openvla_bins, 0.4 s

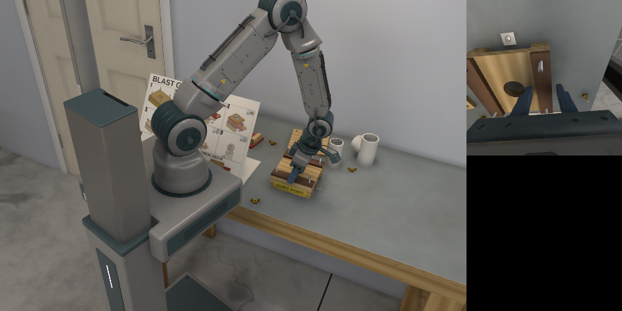R 194 64 1400, -25 70 66, -44 53 -73, 43. Base. Camera 944, 2 -80 -59

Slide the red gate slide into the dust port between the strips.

123 81 126 127 130 127 116 128 128 128
